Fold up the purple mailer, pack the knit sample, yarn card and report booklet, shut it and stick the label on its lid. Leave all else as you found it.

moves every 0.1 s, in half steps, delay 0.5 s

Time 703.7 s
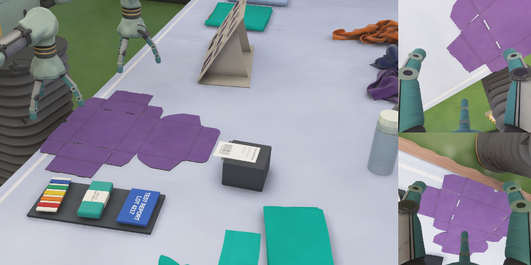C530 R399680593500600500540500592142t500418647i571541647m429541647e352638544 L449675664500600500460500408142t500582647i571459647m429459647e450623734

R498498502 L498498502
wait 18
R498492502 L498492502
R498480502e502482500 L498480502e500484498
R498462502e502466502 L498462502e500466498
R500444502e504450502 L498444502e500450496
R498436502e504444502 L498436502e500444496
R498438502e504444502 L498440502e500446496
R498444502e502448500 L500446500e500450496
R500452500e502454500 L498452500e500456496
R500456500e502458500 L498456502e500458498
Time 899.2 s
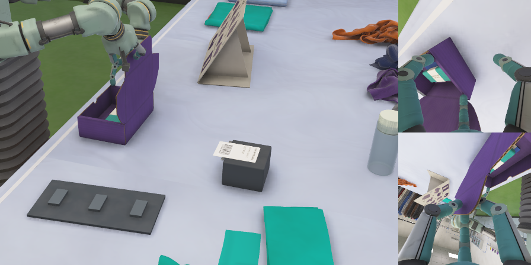C530 R456645603518571568404498528013t500488647i514508646m486508647e377618549 L450694658490591461523541588116t500565647i557465646m444465646e421646742

Rt500503498i498499499m503497498 Li496510501
Rt500516492i483490490m515490489
Rt500527483i470483477m527483476 Li496510501m496507500
Rt500533476i466479467m534478465 Li496510501
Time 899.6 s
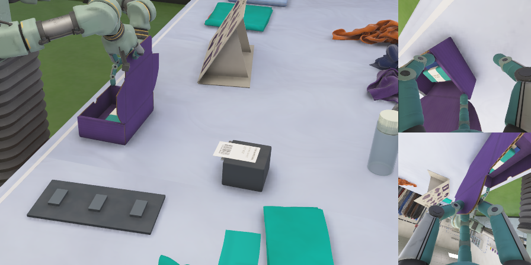C530 R456645603518571568404498528007t500490648i511507647m490507648e377618549 L450694657490591460523541588115t500565647i557466647m445467647e421646742

R498498498500500498500i470479469 Li496511502
R486498500494500484500i471479470m532478467
R474500504491500466500i469480468 Lm496507501
R464500507487500452500
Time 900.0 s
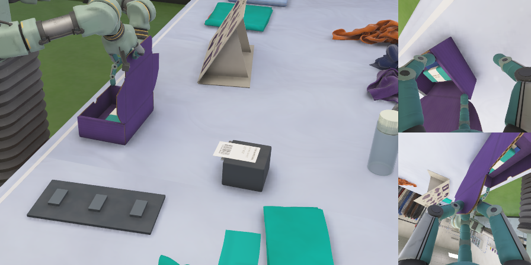C530 R456645603518571568404498528000t500492646i506506645m494505646e377618549 L450694657490591460523541588115t500565647i557466646m444467647e421646742

R462502507485500448500m533479466 Li495512502m496508501
R460506509485500448500t500530478
R458512509485500448500
R452522511485500446500i470479469 Li495512501m499506500
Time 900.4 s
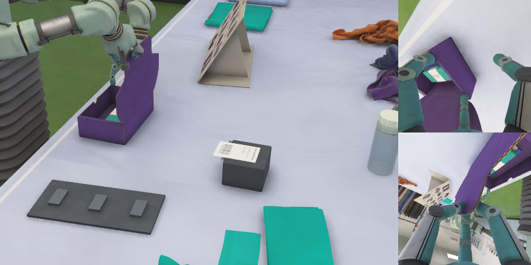C530 R454645604524571566404506528000t500493646i505506644m495505645e374619545 L450694657490591460523541588115t500565647i557466646m444467646e421646742

R452534511483500442500
R466544507481500438500t500531477 Li495513501
R486552502481500436500 Li495513502m500505501
R510552496485500448500 Lm501505501
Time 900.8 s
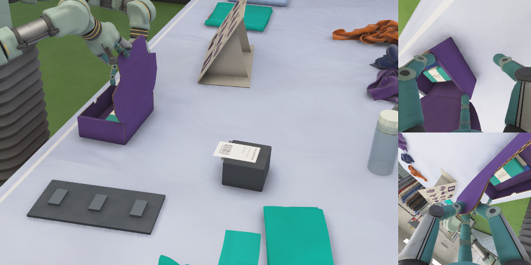C530 R448646605546566560411539526000t500493646i505506644m495505646e363623534 L449694657490591460523541588115t500565647i557467647m442468647e421646742

R526548490489500462500 Lm502505501
R536540487492502474500e500542504
R538538487492502478500e504542508 Lm502504501
R538540487492502478500e506542510 Lm502504501
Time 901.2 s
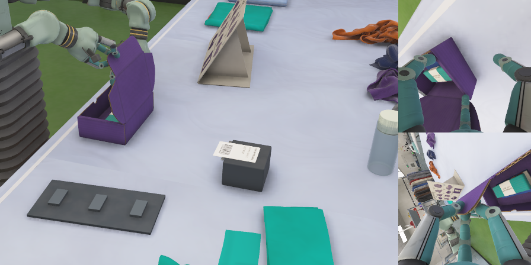C530 R442649607568549554433572519000t500492646i504505644m495504645e353631527 L449694657490591461523541588115t500565647i556467646m441469646e421646741

R540540485492502478500m532478466e506548512
R542542485492502480500e508554516 Lm502504501
R542542485494502480500e508556518 Li494513502m503504501
R538546487494500480500e504564520
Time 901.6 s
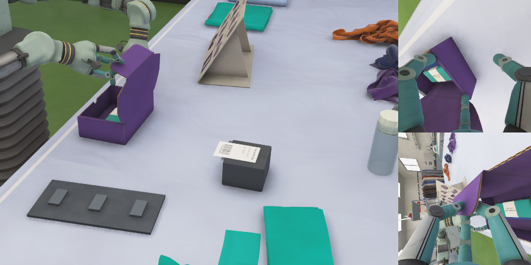C530 R448655606578536551451586515000t500493646i505505644m496506645e352640527 L449694657490591460523541588115t500565647i557467646m442468646e421646741

R534546487492500478500e500570522
R530548488492502478500e498580528
R530548488492502476500e495582532 Li493514502m503504502
R530556488489502468500e493598544
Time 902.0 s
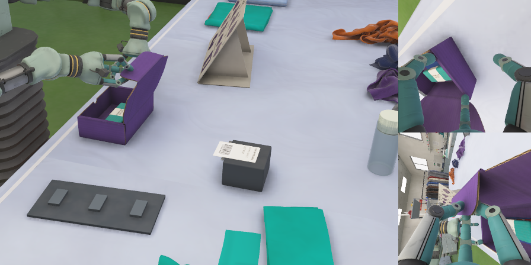C530 R455659604583526550465593511000t500493646i506505644m496506645e353648529 L450694657490591460523541588115t500565647i557467646m443468646e421646741

R530560488487500460500e489604552
R522552490489502466500
Li492514502m504503501
R490508500502502508500
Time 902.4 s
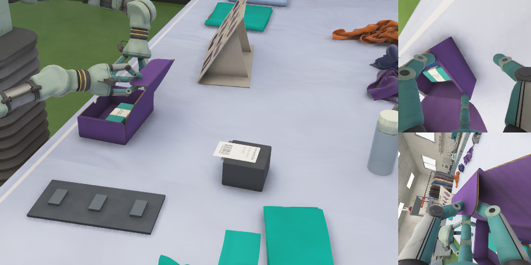C530 R461665602586514549480598506000t500493646i506504644m497506645e352661533 L450694657490591460523541588115t500565647i558467646m443468646e421646741

R472486506508500528500e494478480
R460470507511500542500
R456466509511500546500 Li491515501
R458464509511500548500 Li490515501
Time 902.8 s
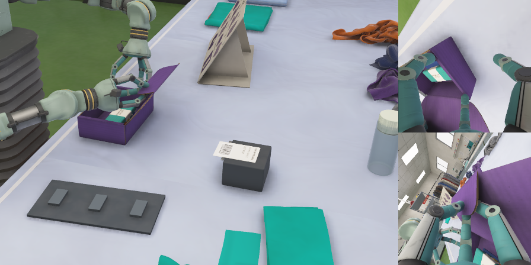C530 R466670600588498548502600500000t500493646i506504645m497506645e351675541 L450694657490591460523541588115t500565647i558467647m443468647e421646741

R456466509511500546500
R450470511509500540500
R444476513507500532500
R440480515506500526500 Li490515502m505504501
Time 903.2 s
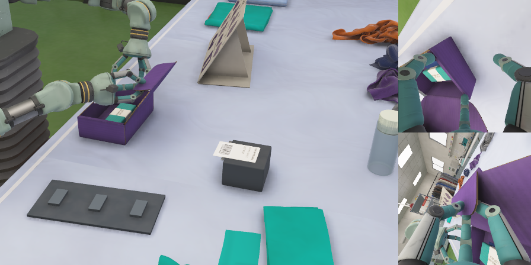C530 R460665602587511548485599505000t500493646i506504645m497506645e350670537 L450694657490591460522541588115t500565647i558467647m443467647e421646741

R440484515506500522500
R436492515504500514500 Li489515502
R436502515502500506500e474498486
R454506511
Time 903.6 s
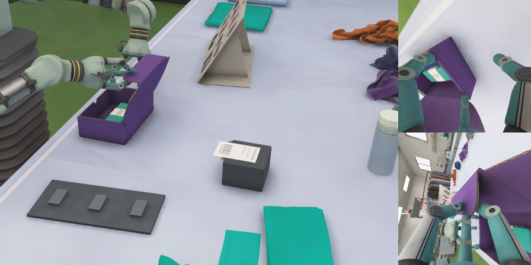C530 R452659604583527549463592511000t500493646i506504645m497507645e351661532 L450694657490591460522541588115t500565647i558467646m443468647e421646741

R476506504 Li488516502
hold
R498506498500500502500 Lm506504502
Li488516502
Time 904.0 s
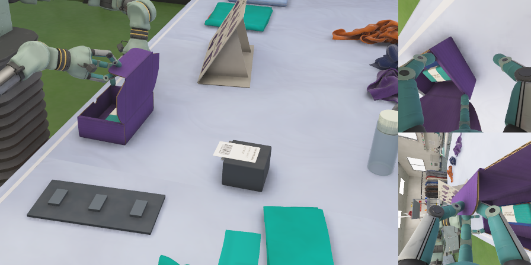C530 R441656608581532550457589513000t500493646i506505645m497507645e348659530 L450694657490591460522541588115t500565647i558467646m443467646e421646741

hold
R500498500500500500500 Li487516502
hold
hold
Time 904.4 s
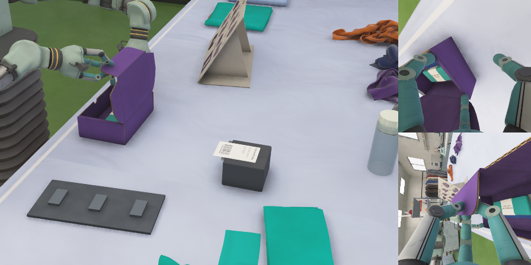C530 R438656608581531550457589513000t500493646i506505645m497507645e346659529 L450694657490591460522541589115t500565647i558467646m443468646e421646741

Lm507503502
R500498500500500500500 Li486516502
hold
Lm507503501
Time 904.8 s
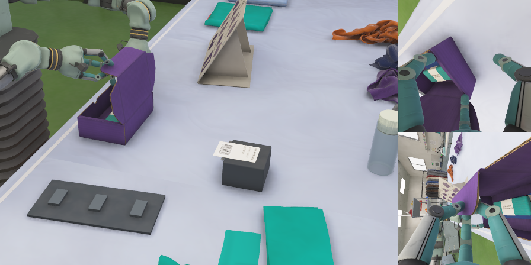C530 R438656608581531550458590513000t500493646i506505645m497507645e346659529 L450694657490591460522541589115t500565647i557467646m443468647e421646741

Ri470480469m530477466
Rt500529479i472481470m528479468 Li485517502
Rt500515491i486490488m514488487
Rt500499500i503500500m497500500
Rt500498500i505500500m495501500
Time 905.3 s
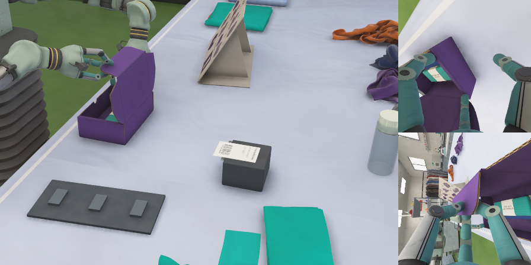C530 R438656608581530550458590513000t500493646i506505645m497507645e346659529 L450694657490591460522541589115t500565647i558467646m443468647e421646741

Rt500497500i506500500m493501500 Li484517501m508503501
Rt500497499i506501500m493501500
Rt500492500i509504501m489503501
Rt500481500i515509502m481507501 Lm508503502
Rt500471499i520512502m478510501
Rt500472499i524514501m476512500 Li483517501m509503502
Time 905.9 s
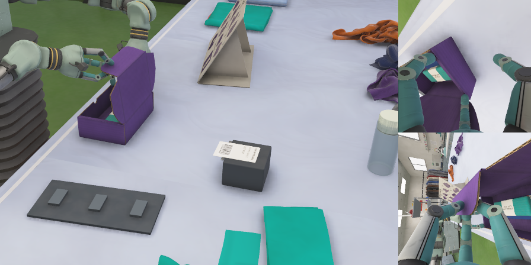C530 R438656608581530550458590513005t500490647i509506645m494508645e346659529 L450694657490591460522541589115t500565647i557467647m443468646e421646741

Rt500475500i525515500m477513500
Rt500480501i521513500m479512500
Ri513508500m486508500
Lm510503502
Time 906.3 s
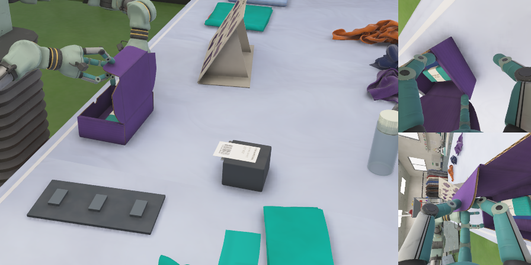C530 R438656608581531550458590513030t500477647i521511646m480512646e346659529 L450694657490591461522541589115t500565647i557467646m443468646e421646741

hold
Ri500501500m500501500
Li482517501
hold
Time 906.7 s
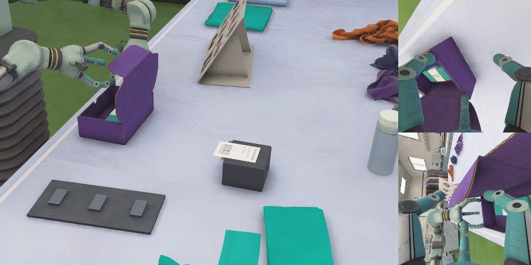C530 R438656608581531550458590513092t500446647i547527647m454526647e346659529 L450694657490591460522541589115t500565647i557467646m443468646e421646741

R500500500
Lm511503502
hold
R492498498500500502500
R478498494500500504500 Li481517501
R466494491
R462490491 Lm512503502
R464490481500500504500
R471492464502498510500
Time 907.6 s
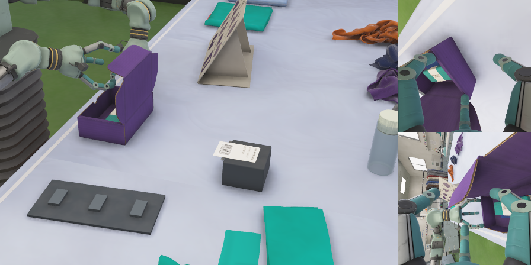C530 R438656608581531550458590513100t500442647i550529647m450529646e346659529 L450694657490591460522541589115t500565647i557467646m443468647e421646741

R479498438504498520500
R487504416508500530500 Li480517501
R498514406511502540500
R510524404513502548500 Lm513503501
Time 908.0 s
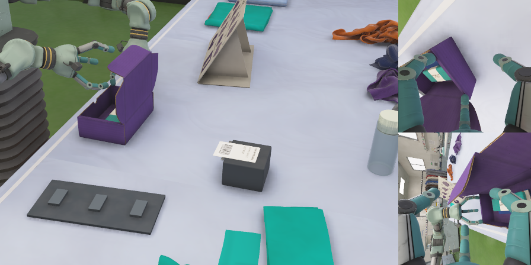C530 R433655607581532550457589513100t500442647i550529647m450529647e342658526 L450694657490591460522541589115t500565647i557467646m443468647e421646741

R525532410513502554500
R535538419513502558500
R543544435513504560500
R547550449511506562500 Li479517501
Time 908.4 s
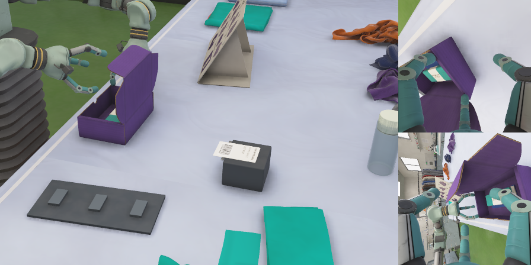C530 R429656596576541551445582516100t500442647i550529647m450529647e333650520 L450694657490591460522541589115t500565647i557467646m443468647e421646741

R547552467509508562500
R546554483507510562500
R538554509505510562500 Lm513503502
R529552534503510558500 Li478517501
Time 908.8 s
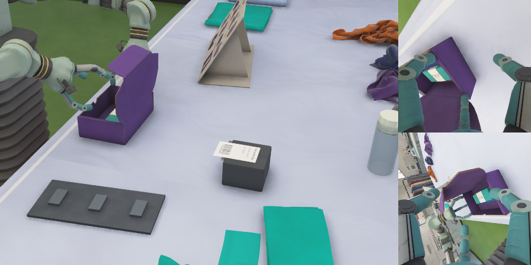C530 R433662580560559554422558523100t500442647i550529647m450529647e337644521 L450694657490591461522541589115t500565647i557468646m443468646e421646741

R513542552501510548500
R501530560499508536500 Lm514503502
R493518548500504522500
R494508528500502510500
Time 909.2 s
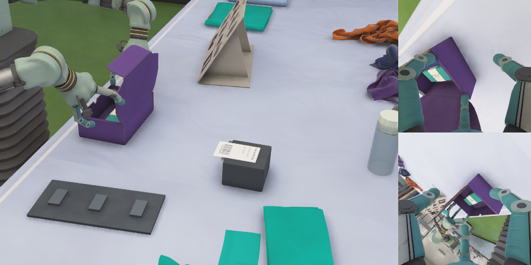C530 R440672574536574557407523529100t500442647i550529647m450529647e353641528 L450694657490591461522541589115t500565647i557468646m443468646e421646741

hold
Li477517501
hold
hold
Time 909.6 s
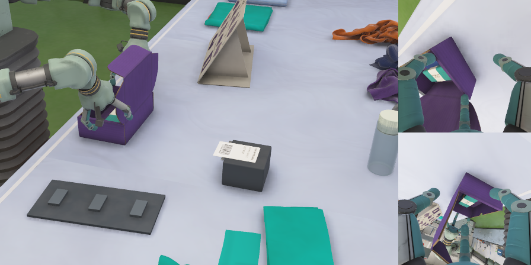C530 R442680583517581556406496534100t500442647i550529647m450529647e364640536 L450694657490591460522541589115t500565647i557467646m443467646e421646742

hold
R502500500
R504500500 Li477518500m515503502
hold
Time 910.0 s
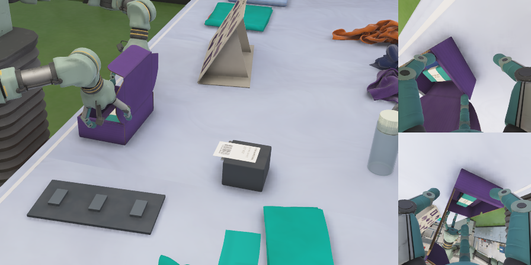C530 R442681585515581556406494535100t500442647i550529647m450529647e364640536 L450694657490591460522541589115t500565647i557467646m443467646e421646742

Lm515504502
Li476518500
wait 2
R482492510498510498500
R464484521496522498500 Lm516504501
R455482535494540498500
R461488547494554500500
R473494556494558498500 Li476518500
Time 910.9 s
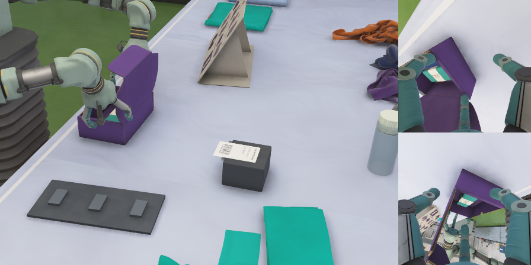C530 R442681585515581556406494535100t500442647i550529647m450529647e365640536 L449694657490591460522541589115t500565647i557467646m443467647e421646742

R483494558496554498500
R491494558504542498500t500503500
R499494554512532498500 Lm509503502
R507498550514524494500t500505500e512520512 Lm508503502
